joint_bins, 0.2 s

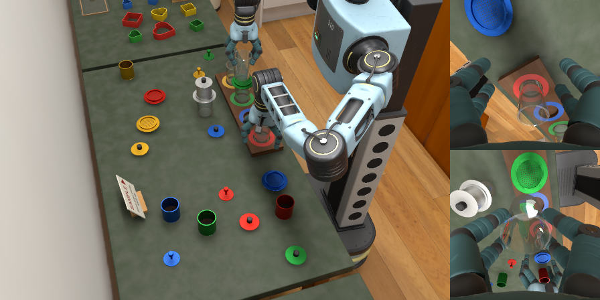R joints 106 43 -94 129 -77 88 93, 338 -104 237, 1 0 -100, -99 13 -1, 38, tips 19 -26 130, 19 29 131, -19 29 131, -19 -27 131. L joints 75 50 -91 134 -106 87 58, 323 130 109, 0 0 -100, 90 -44 0, 81, tips 19 48 131, 19 -48 131, -19 -49 131, -19 49 131. Torso joints 713. Base. Camera 610 1059 1128, -12 -66 -74, -98 18 0

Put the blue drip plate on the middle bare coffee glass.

120 108 114 129 111 113 147 54 128 128 128 128 128 128 128 128 128 128 128 128 123 152 123 135 120 119 113 184 128 128 128 128 128 128 128 128 128 128 128 128 128 128 128 128
